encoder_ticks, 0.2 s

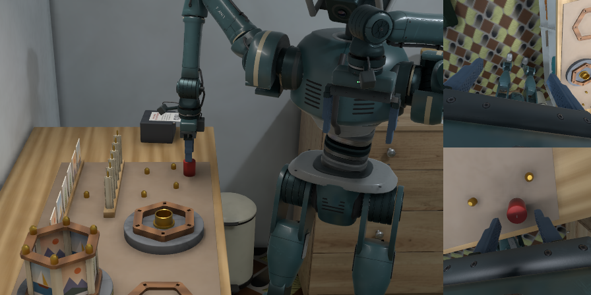R joints 32 136 -110 139 -116 19 -98, 24 -455 82, 0 0 -100, -94 -35 0, 58. L joints 132 21 -112 73 -51 97 -133, 486 113 439, 0 0 -100, 0 -100 0, 110. Torso joints 477. Base. Camera 1663 298 934, -84 -33 -42, -38 93 2
2411,3596,794,3625,724,2267,937,58,3554,2282,775,2880,1464,3155,540,110,477,0,0,2048

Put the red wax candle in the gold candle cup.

2416,3593,792,3624,721,2271,941,58,3554,2282,775,2880,1464,3156,540,110,477,0,0,2048
